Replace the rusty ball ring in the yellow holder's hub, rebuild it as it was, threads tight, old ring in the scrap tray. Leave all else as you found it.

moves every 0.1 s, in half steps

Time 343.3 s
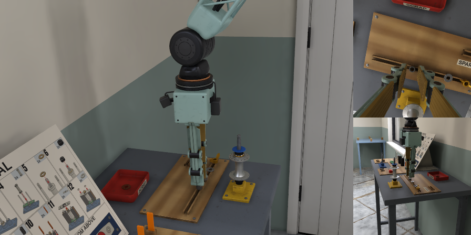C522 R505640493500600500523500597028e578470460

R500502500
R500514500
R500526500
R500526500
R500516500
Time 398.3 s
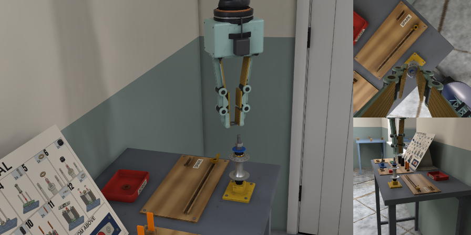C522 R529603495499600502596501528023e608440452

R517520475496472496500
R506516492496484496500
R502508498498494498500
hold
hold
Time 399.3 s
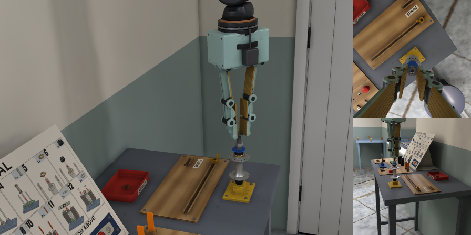C522 R531608491500600500591500541023e606442452

R500526500
R500524500
R500518500
R500510500
hold
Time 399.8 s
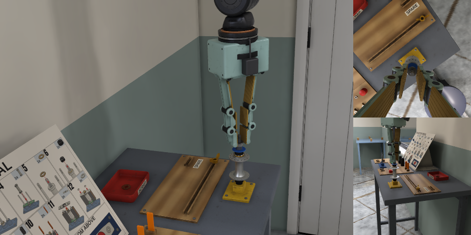C522 R531614491500600500591500540023e603444454

hold
R500502500500500500512
hold
hold
hold
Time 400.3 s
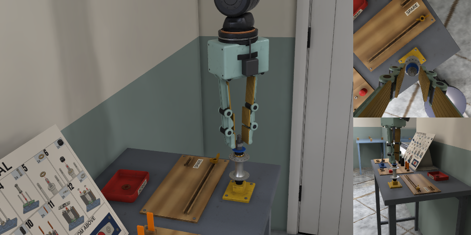C522 R531614491500600500591500540035e603444454

hold
hold
R500484500
R500466502500498500497
R498450510500488500500
R491448526500478500500
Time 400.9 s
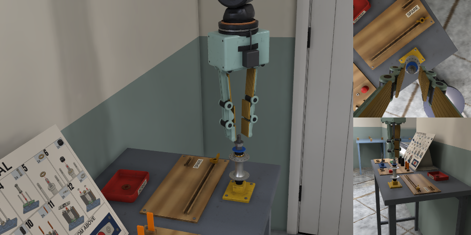C522 R531608492500600500590500544032e606441452

R480466559500470500500
R471492585500464498500
R466524599498462498500
R468542597500460500500
R471562589502460502500
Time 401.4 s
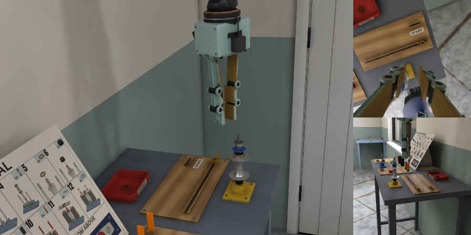C522 R525606510501600499574500567032e602450464

R475578577502462502500
R478592563502462502500
R484600549504462504500
R491596532504460504500
R495586518504462504500
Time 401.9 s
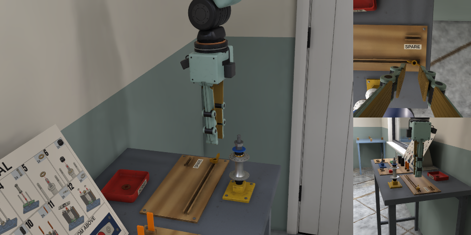C522 R519630527501600498542501591032e591468478

R496562508504466504500
R500540502504466502500
R500518500502450502500
R500508498502430502500
R500502500500420502500
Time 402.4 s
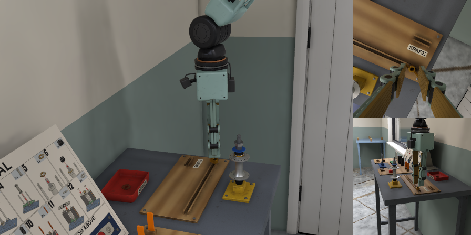C522 R518639528500600500499500600032e588472480

R500500500500418500500
R500500500500428500500
R500500498500458500500
hold
hold
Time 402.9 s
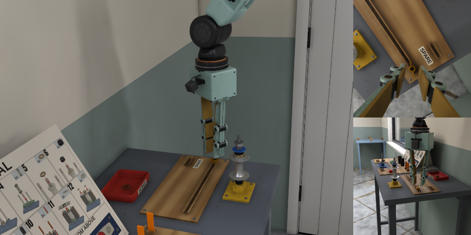C522 R518639528500600500452500588032e588472480

hold
R500516500
R500530500
R500534500
R500522500
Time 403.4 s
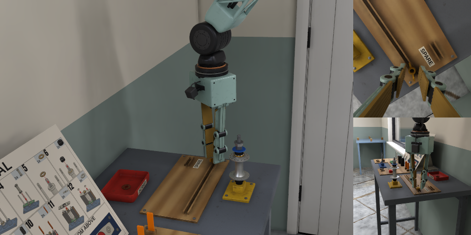C522 R518644528500600499453501588032e586475481

hold
hold
R502500500500500500477
hold
hold
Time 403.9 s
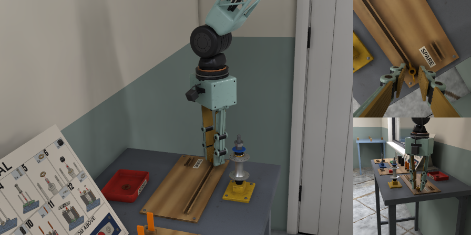C522 R519645528500600500453500588027e586476482

hold
hold
hold
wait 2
R500486500
R500468500500498500500
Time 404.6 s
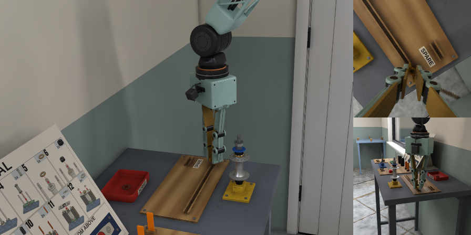C522 R519644528500600500453500588016e586475482

R500438496500490500500
R502416492500478500500
R507402482500468500500
R509400474500464498500
R513406460500462498500
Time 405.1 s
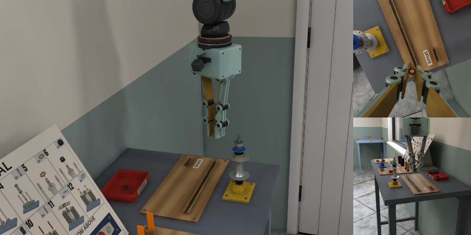C522 R520621524499600501433499574016e594462474

R518412447498462496500
R524424435498460498500
R525434425498460498500
R529452413498462498500
R531466407498462496500
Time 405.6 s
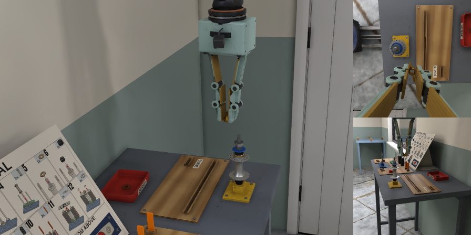C522 R527604505498600501411498546016e605445459

R529490415498460496500
R525506429496462496500
R516518453496466496500
R507520476496472498500
R502516492496484498500
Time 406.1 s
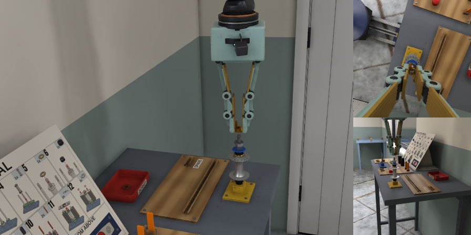C522 R531606491500600501401500517016e608440451

R502506498498494500500
hold
hold
R498506500
R498512500
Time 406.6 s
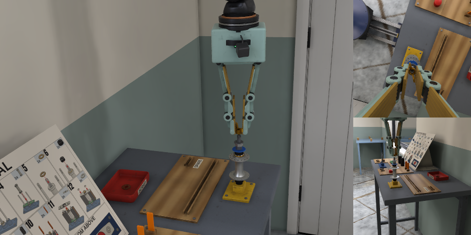C522 R531606491500600500401500516016e607440452

R500520500
R500522500
R500520500
R500514500
R500508500
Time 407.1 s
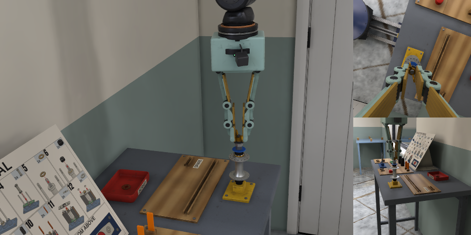C522 R531611491501600500401501516016e605443453

hold
hold
R500504500500534500500
R500504500500568500500
R500504500500584500500
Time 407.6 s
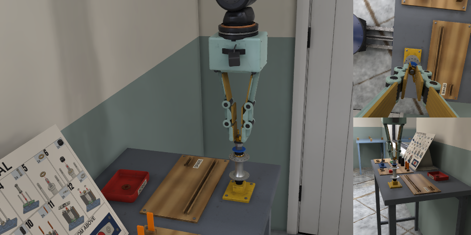C522 R531611491500600500408500539016e605443453

R500504500500586500500
R500504500500586500500
R500504500500564500500
R500504500500530500500
hold
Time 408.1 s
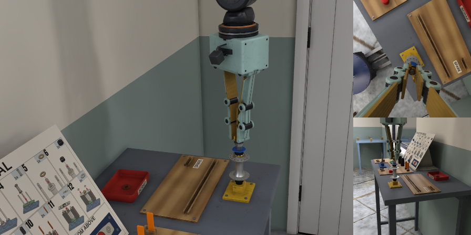C522 R531611491500600500446500584016e605443453

hold
R500504500500500500520
hold
hold
hold
hold
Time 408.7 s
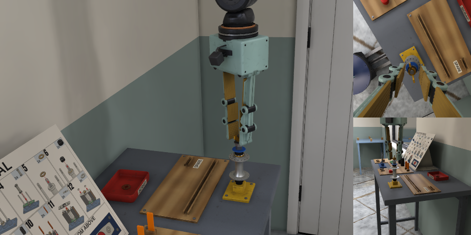C522 R531612491500600500446500584036e605443453

hold
R494498496
R469494481
R449492468
R455496470
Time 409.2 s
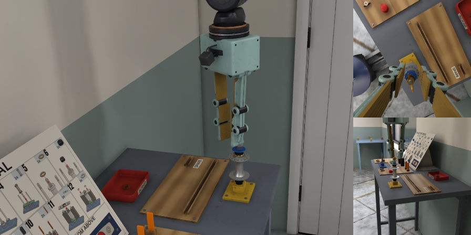C522 R524610487500600500446500584036e602444451

R473500483
R490500494
R496500498
hold
R500500500500500502464
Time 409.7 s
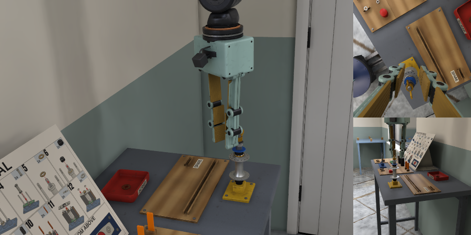C522 R522610485500600500446500584036e600445449

hold
hold
hold
hold
hold
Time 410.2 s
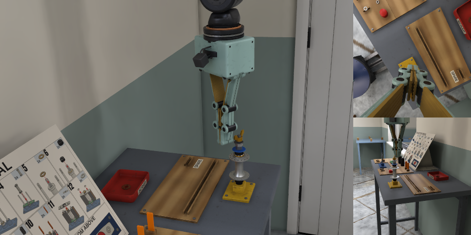C522 R522611485500600500446500584000e600445449

R500500506
R503500530
R510500554
R524500557
R538500545
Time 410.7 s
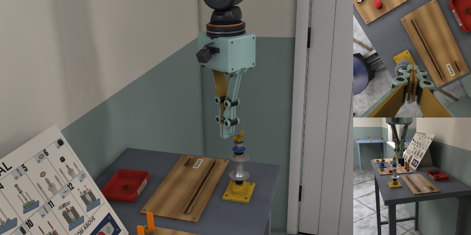C522 R526611495500600499446500584000e601446454

R549500532
R555500522502502500500
R550498494502506498500
R541500468500510498500
R528502451500512498500
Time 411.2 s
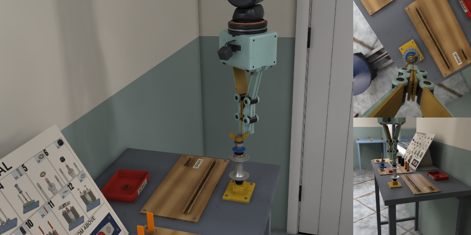C522 R537610496499600500449500586000e609441455

R518500445500512498500
R486500448500512498500
R458500459500512498500
R441502472498512498500
R439500486498512498500
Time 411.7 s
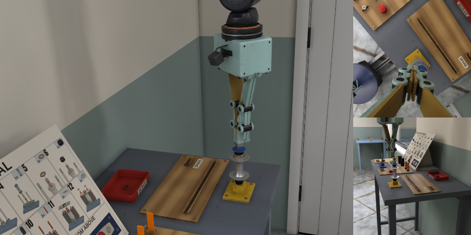C522 R530610484500600500460500592000e606441449

R450502514498512500500
R463502537500512502500
R480502555500512502500
R494500556500514502500
R522502547500512502500
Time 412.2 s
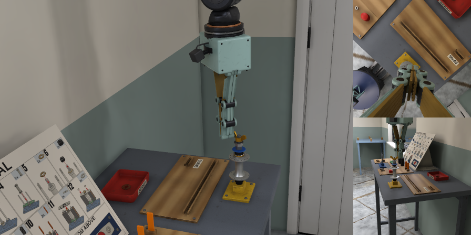C522 R524611495501600500472500596000e601446454

R547500532500512502500
R563500518500512502500
R562500504502512500500
R547500476502512498500
R530502455502512498500
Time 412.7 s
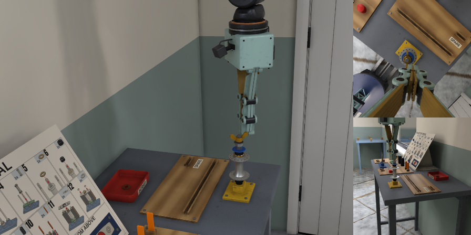C522 R537611495499600500483500598000e609441456

R512502444502512498500
R496500442500512496500
R468500457498512496500
R447500476498512498500
R436502494498512500500
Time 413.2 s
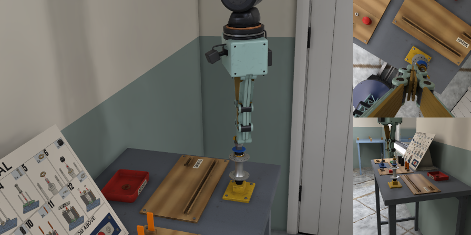C522 R532611485501600501494499600000e606440449

R436502508498512500500
R457502532498512502500
R480502549498512502500
R500500558500512504500
R514500556500512504500
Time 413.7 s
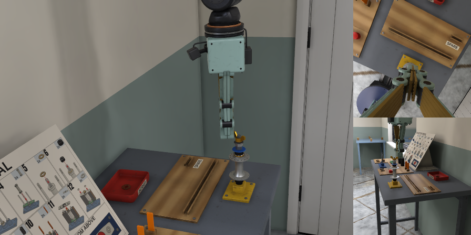C522 R524611493501600499504501600000e601446454

R539502535502512502500
R557502514502512500500
R564498494502512500500
R559498480502512500500
R535500461500512500500
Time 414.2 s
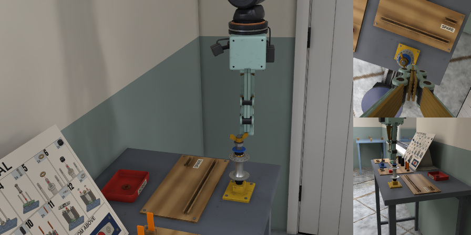C522 R537611496499600500516500599000e609441455

R510502448500512498500
R490502444500512496500
R476500449500512498500
R457500472500512498500
R444502498498512500500
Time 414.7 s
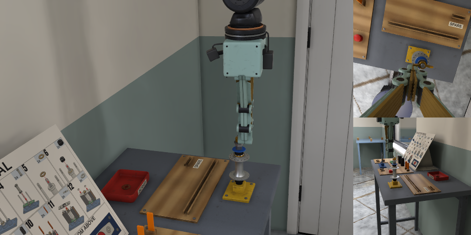C522 R534611484500600501527499596000e606440449

R437502516498512500500
R445500530498512502500
R472500545498512502500
R500504554500512502500
R520502553500512504500
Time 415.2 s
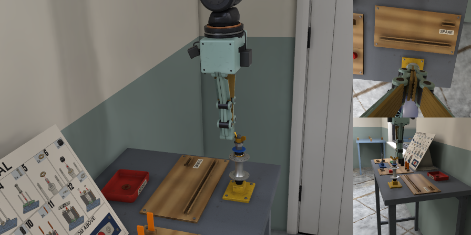C522 R524611494501600499539500592000e600446454

R534500545502512504500
R549500520502512502500
R552500496502512500500
R538498489
hold
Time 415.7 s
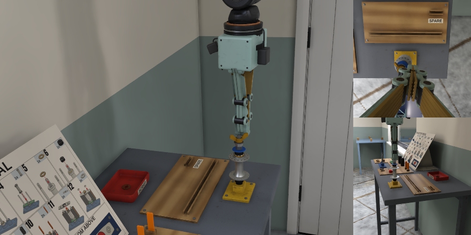C522 R534611497499600500547500588000e607443456

hold
R502502496
R519502483500506498500
R535500467500510500500
R520498453500512500500
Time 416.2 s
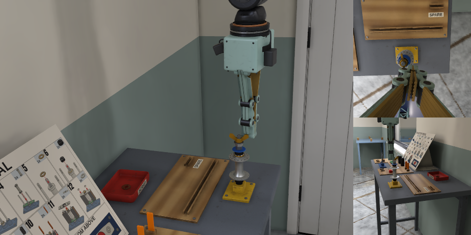C522 R539611493500600500551500586000e609441454

R496500446500512500500
R470504451500512498500
R460500459498512498500
R450500488498512500500
R447502516498512500500
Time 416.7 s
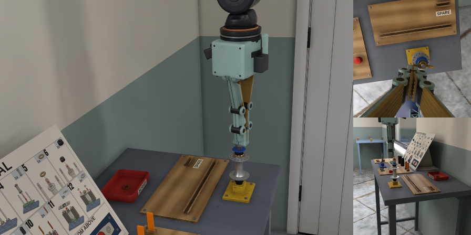C522 R530611484500600501560499580000e605441448

R449502538498514500500
R456498546498512502500
R475480533
R497462514
R532466501502500502500
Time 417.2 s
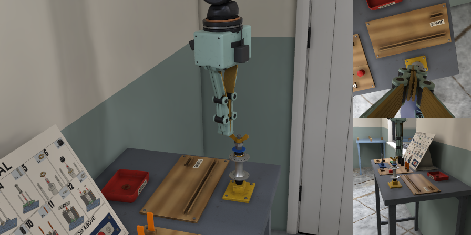C522 R524606491500600499566500575000e602445452

R558486500502500502540
R548500500
hold
hold
hold
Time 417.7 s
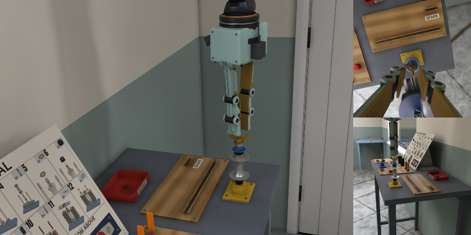C522 R531606491499600500566500575038e608440451

hold
hold
hold
R500516500
R500532500
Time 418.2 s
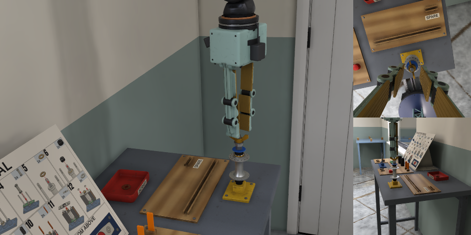C522 R531606491500600500566500575040e607441452

R500534500
R500522500
R500510500
hold
hold
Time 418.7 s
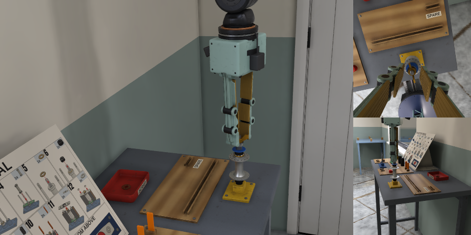C522 R531612491500600500566500575040e604443453

R502498498500500500468
hold
R500500500
hold
hold
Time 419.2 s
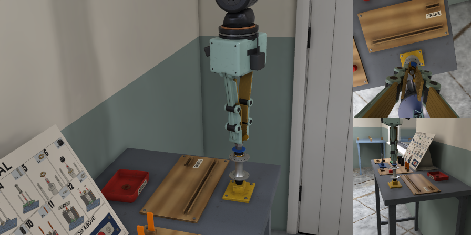C522 R531612491500600500566500575016e605443453

hold
hold
hold
R500500500500534500500
R500500500500568500500
R500500500500584500500
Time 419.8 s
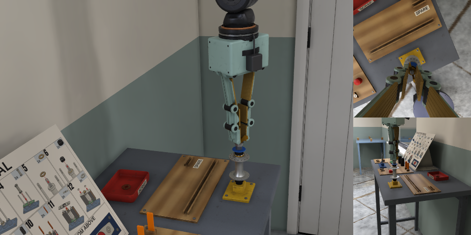C522 R531612491500600500586500551016e605443453

R500500500500582500500
R500500500500582500500
R500500500500582500500
R500500500500584500500
R500500500500574500500
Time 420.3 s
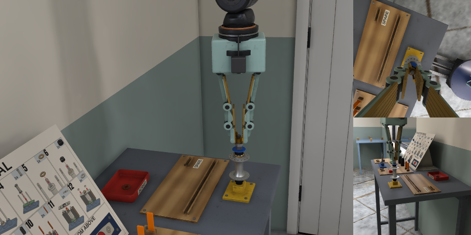C522 R531612491500600500598500479016e605443453

R500500500500546500500
hold
hold
R500500500500504500516
hold
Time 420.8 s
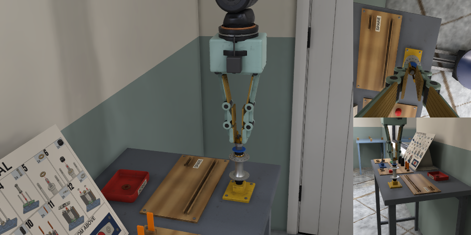C522 R531612491500600500595500468021e605443453

hold
hold
hold
hold
R500488500
R500470500
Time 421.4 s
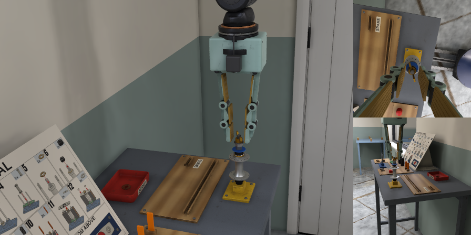C522 R531610491500600500594500467032e605443453

R500442500
R500422500500500500540
R500418500500500500540
R500428500500500500540
R500448500500500498540
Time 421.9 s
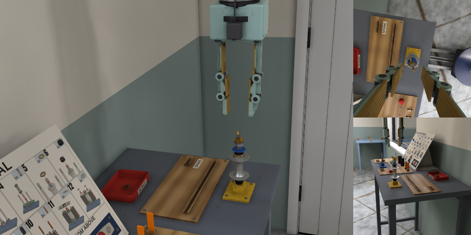C522 R531592491499600500594501467055e614435448

R500466500500500498540
R498486500498500498528
hold
hold
hold
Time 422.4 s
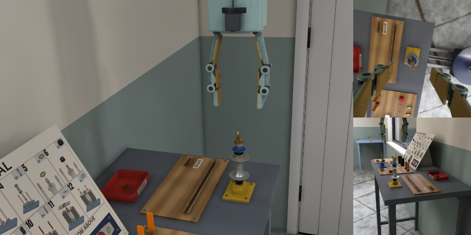C522 R531589491500600500594500467090e615434447

hold
hold
hold
hold
hold
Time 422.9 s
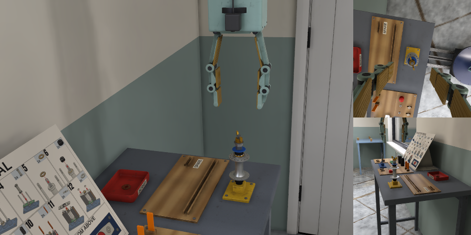C522 R531589491500600500594500467090e615434447

hold
hold
hold
hold
hold
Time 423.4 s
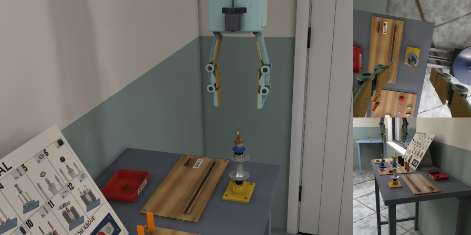C522 R531589491500600500594500467090e615434447

done
